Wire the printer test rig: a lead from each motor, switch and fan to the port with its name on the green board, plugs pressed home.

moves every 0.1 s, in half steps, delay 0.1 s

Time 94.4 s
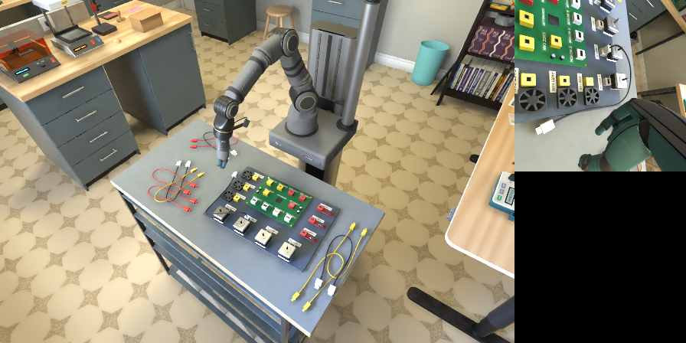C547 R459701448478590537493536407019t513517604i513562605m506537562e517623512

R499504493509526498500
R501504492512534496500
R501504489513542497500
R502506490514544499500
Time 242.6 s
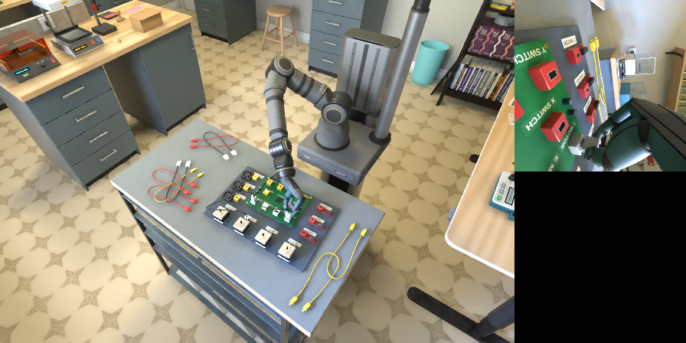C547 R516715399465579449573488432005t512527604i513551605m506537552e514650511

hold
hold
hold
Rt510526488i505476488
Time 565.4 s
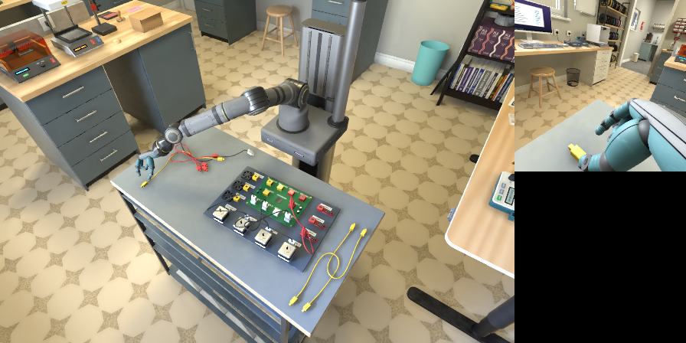C547 R381717452477582447408499539020t513517605i513562605m505536562e491661481

R529444551500484490500
R532466552500476484500
R535482549502468480500
R535492546502462477500
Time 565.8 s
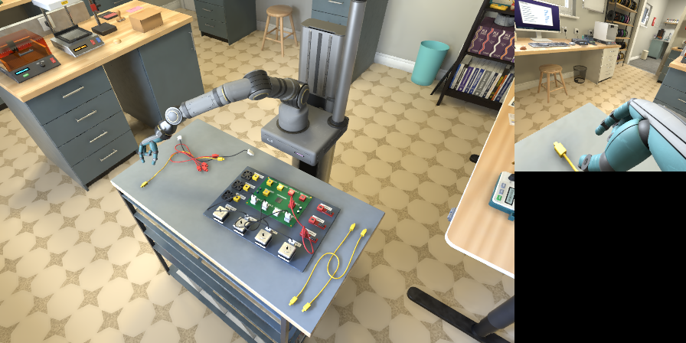C547 R387708460488583445405505529020t513517605i513562605m505536562e493649487

R537496545505460478500
R535496543508460478500
R536496541511460478500
R533496538515460480500
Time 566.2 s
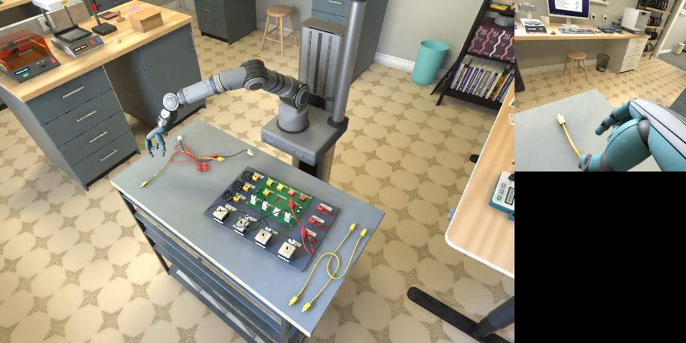C547 R394707468511585448402517506020t513517605i513562605m505536562e491644496

R530496537518462481500
R531496534520462484500
R529498533523464484500
R530498530524462485500
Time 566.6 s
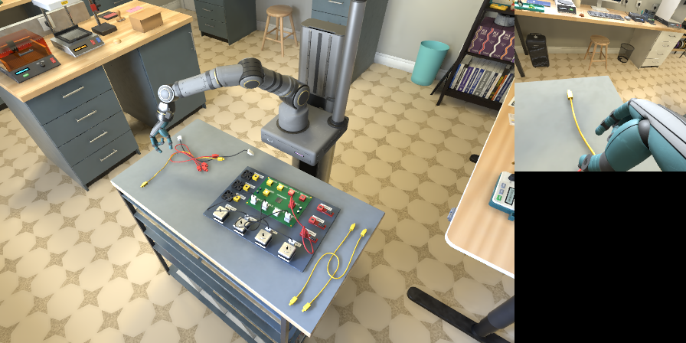C547 R400707475531587463405528486020t513517605i513562605m505536562e488644499

R530498530524464488500
R528496529525464490500
R527498527525464493500
R526498525526462494500
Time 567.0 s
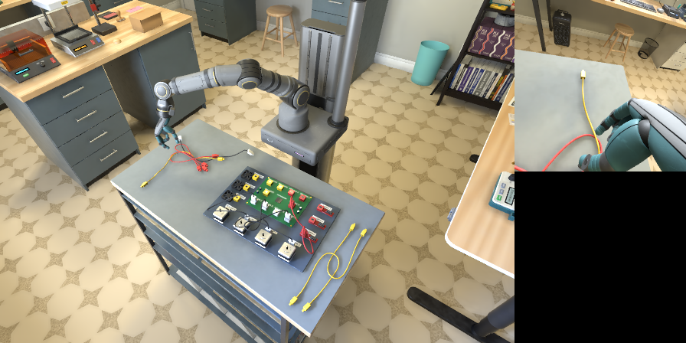C547 R407706482544589488413539469020t513517605i513562605m505536562e485646500

R526498523525464495500
R522498518520470496500
R517498515516480497500e504502486
R509500508509488498500
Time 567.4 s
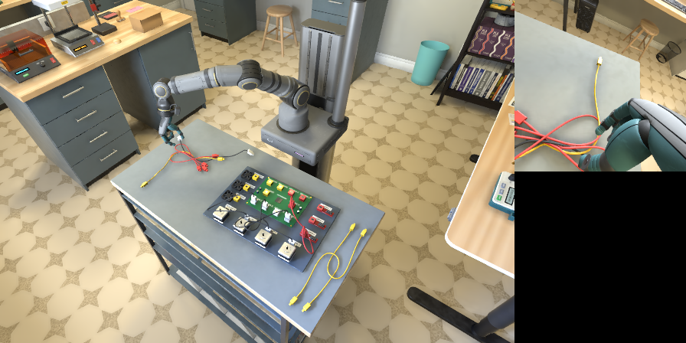C547 R410706486546588506421545459020t513517605i513562605m505536562e486646500

hold
hold
hold
R504500499494498499500t500505500i500496500
R509502498489494499500
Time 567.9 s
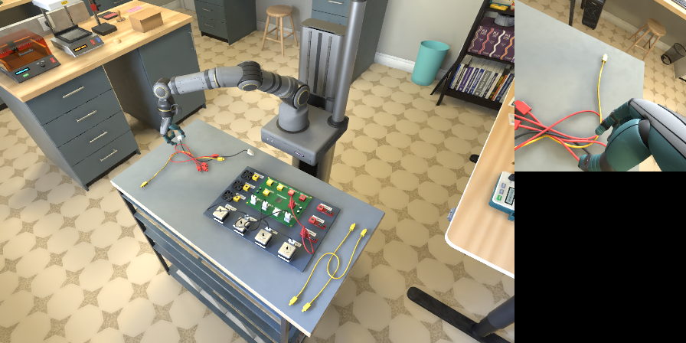C547 R411706487547588511422546457020t513517605i513562605m505536562e486646498

R516504497479486496500t500505500i500495500
R520504496471480496500t500502500i500499500
R523506494465476492500t500506499i500494499m500500499
R526508494464474491500t500501500i500499500m500501500
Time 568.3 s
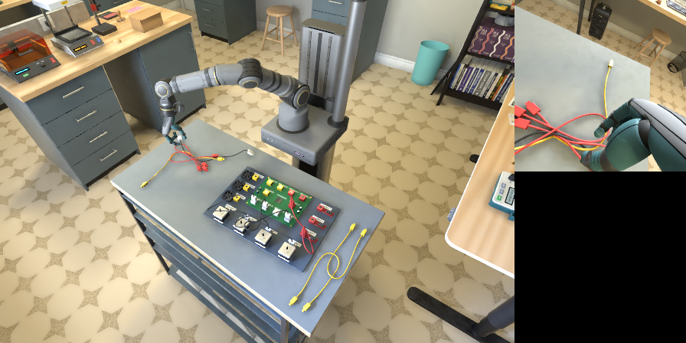C547 R414707486548588503428541445013t513522605i513558605m505536562e486644502

R526510491466470487500t500506499i501494499m500500499
R528510493469470487500t500499500i500501500m500500501
R526508491471468487500
R526508491473466489500i499502501
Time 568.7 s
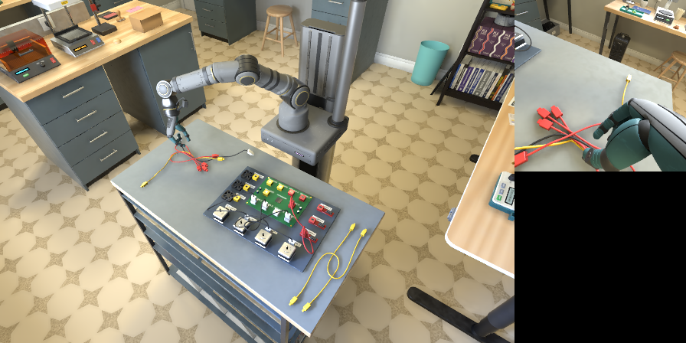C547 R419708484554584495440534427007t513526604i513554605m506536562e483644506

R526508491473462489500
R528510490476460489500
R528510490478460492500
R528510487481460495500
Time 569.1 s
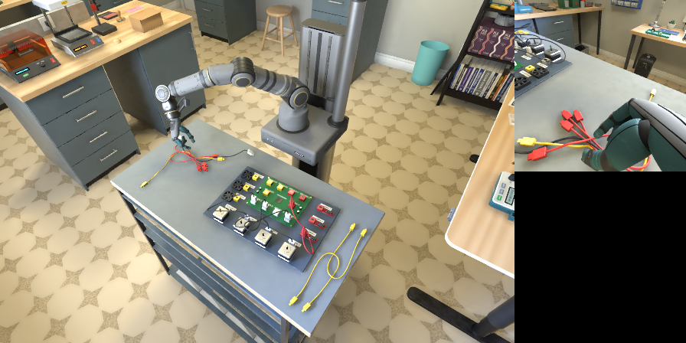C547 R424710483560580495460524411010t513523604i513556606m506536563e479648509

R530508489483458498500
R530508489484456500500
R530508489484456503500
R530508489484458503500
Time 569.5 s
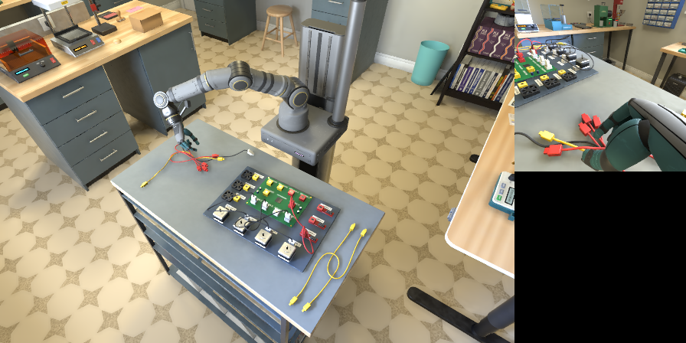C547 R429712481562578502485514402010t513523604i513556606m506536563e476652509

R528506487484458505500
R528506490484460505500
R524506491487466506500
R518504493490476503500
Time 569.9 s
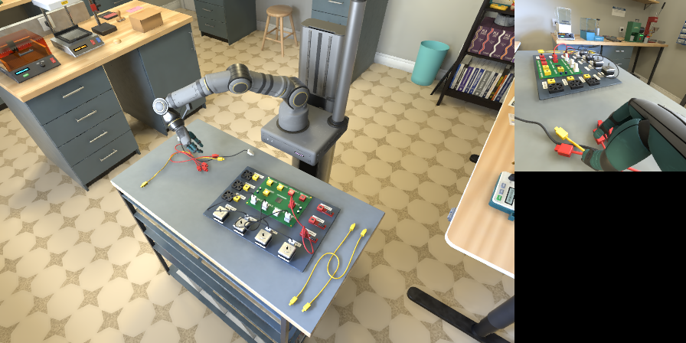C547 R434713479558581510514503401010t513523604i513556606m506536563e476654508

R509502495496486501500
hold
hold
hold
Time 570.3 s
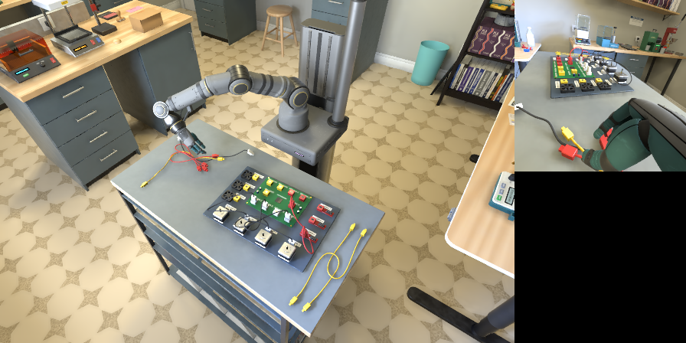C547 R436714479556582513522500402010t513523604i513556606m506536563e476655507

R507508505
R510516510500498500500
R517528515500496500500e505496491
R518536516
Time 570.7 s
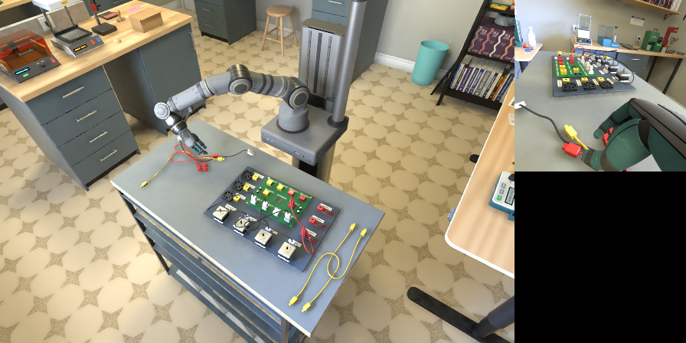C547 R437715480556582513523500403010t513523604i513556606m506536563e476654507

R516536513
R509530508500498500500
R503522503
R501518502
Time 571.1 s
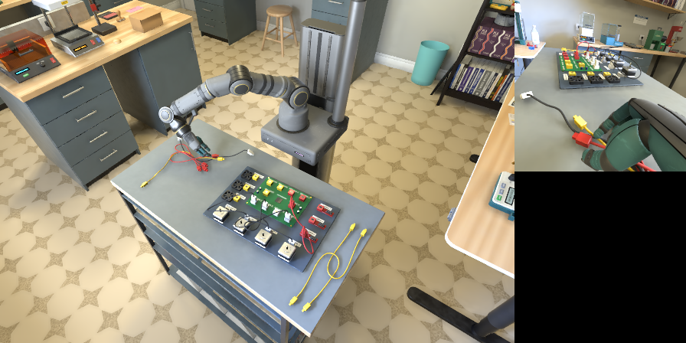C547 R440722482556582514524500403010t513523604i513556606m506536563e476654506

R500514500
R502512496
R502508493
R502504490
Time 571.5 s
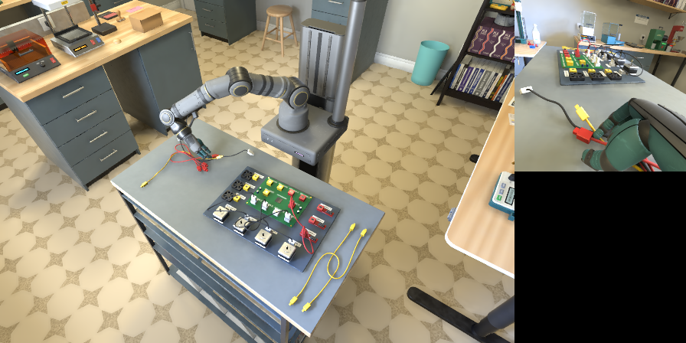C547 R440724482556582514525500403009t513523604i513555605m506536563e476656506

R504504489
R506502488i500503500
R510502490
R513502494i499506501
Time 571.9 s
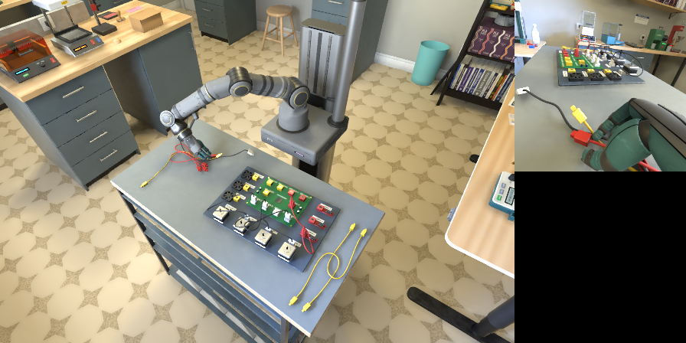C547 R441724480556582514525500403008t513523604i513552604m506536563e476655505

R516502500i499507501
R514502504
R512502506i499507501
R509504505i499506501
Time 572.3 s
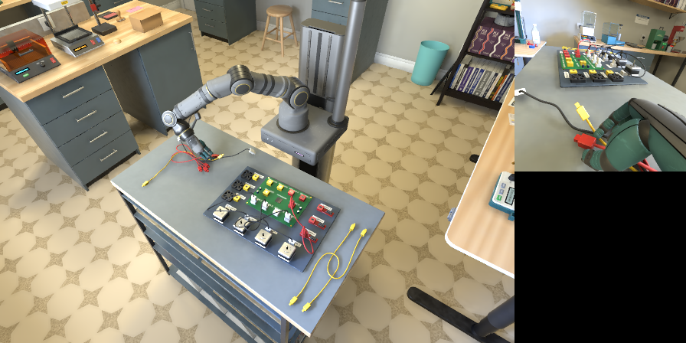C547 R443724480556582514524500403010t513523604i513555605m506536563e477654504

R507504502
Ri499504501
hold
hold
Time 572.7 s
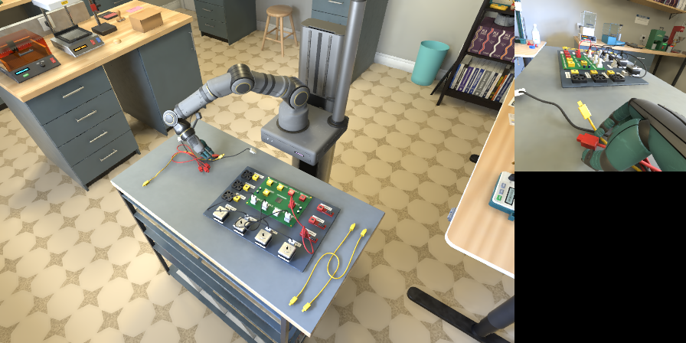C547 R443724480556582514524500403010t513523604i512557605m506536563e478653505

Ri500503501
hold
Rt500504500i500497500
Ri500496500
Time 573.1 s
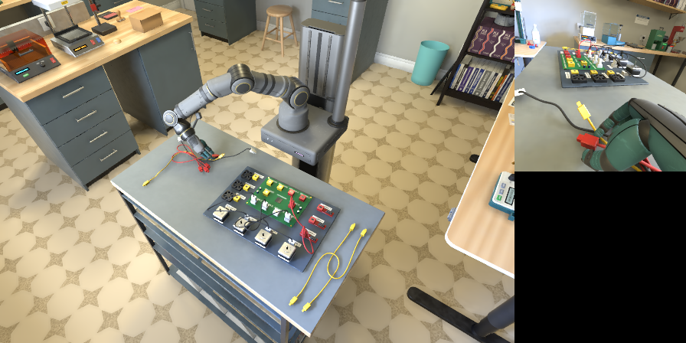C547 R443724480556582514524500403010t513523604i513556605m506536563e478653505

Ri500496500
Rt500504500i501496500
Ri501495500
Rt499504500
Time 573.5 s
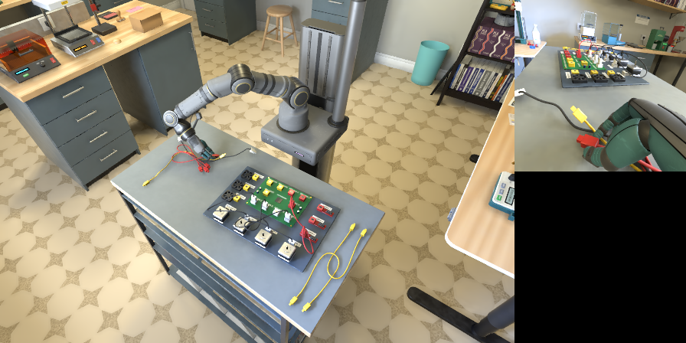C547 R444724480556582514525500403005t513527604i513553605m506536563e478653504

Rt499502499i500497499m500500499
Rt500509497i501491497m500500498
Rt501514495i502486495m500500497
R500502500t500515495i502485495
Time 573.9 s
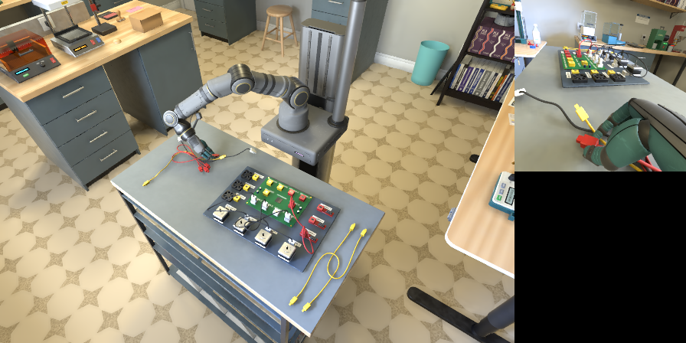C547 R444724480556582514525500403003t514528604i513551605m506536562e478653504

Ri502486495m500500497
Rm500500497
R498496501t501514496
R500490500m500500497
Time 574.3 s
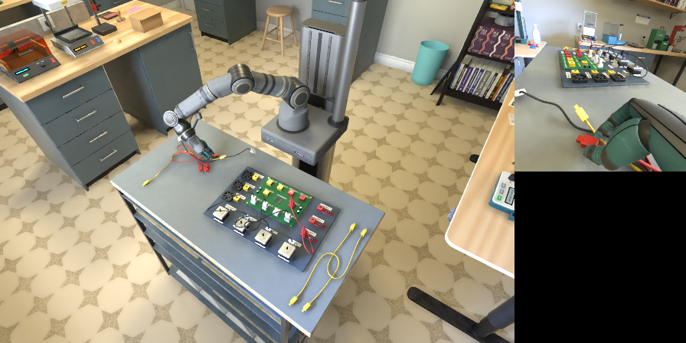C547 R444724480556582514525500403002t513529604i513551605m506537558e478653504

R496474498t500513496
R492458496t500509497i501491497m500500497
R489450496t500506498i501494498
R489452496m500501498
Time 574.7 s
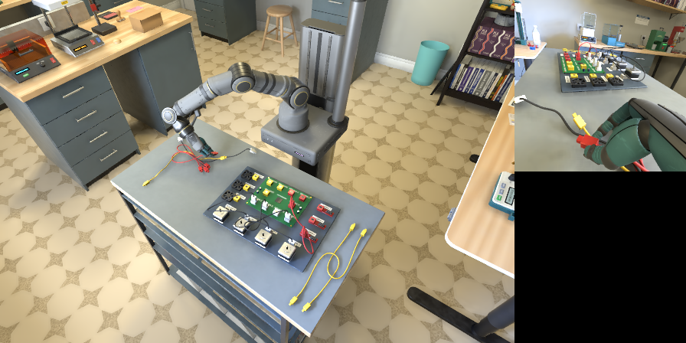C547 R443719480556582514525500403002t513529604i513551605m506537555e479651505

R492466496
Ri501493498
hold
hold
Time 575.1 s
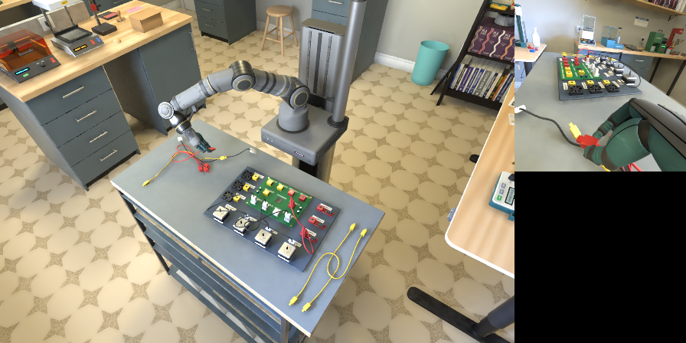C547 R442714480556582514525500403003t513528604i513551605m506538554e479650506

R498496491500506500500
R498494481500514500500
R498488466500528500500
R498484453500536500500
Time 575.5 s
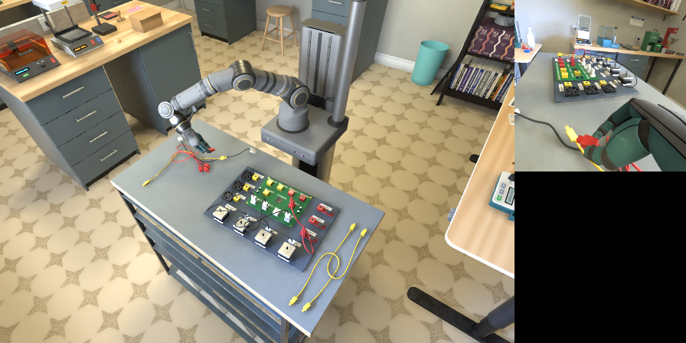C547 R441714477556582511520500402003t513528604i513551605m506538554e480649506

R496480444500544500500
R496482441500546500500
R489486442498546501500e530474489
R485490443498546501500t500508498i501492498
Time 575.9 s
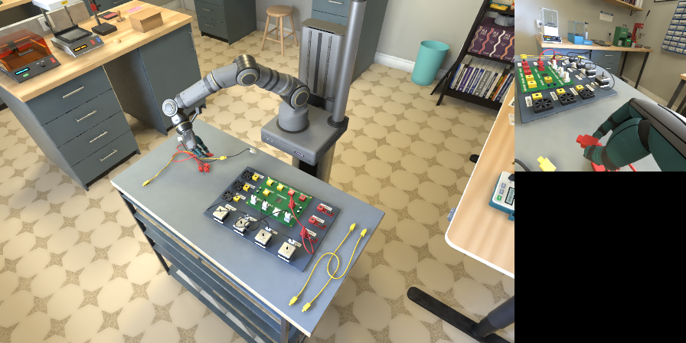C547 R441711467558582497494501400003t513528604i513551605m506538554e484644505

R477496444498546501500t500507498i501493498
R473498445500546500500t500508498i501492498
R469500446500546500500t501509497i502490497
R464500447500546500500t501511497i502489497m500500499
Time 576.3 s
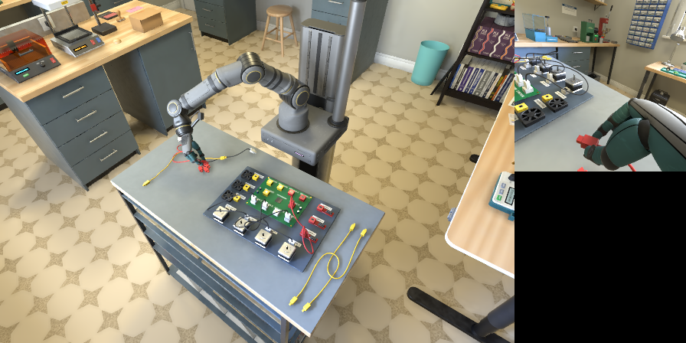C547 R437710457554582481466500406003t513529604i513551606m506538554e488641503

R462498451500546500500t501512496i502488496
R458500454501546502500t502513496i502486495
R455500457500546503500t502514495
R452504457500546503500
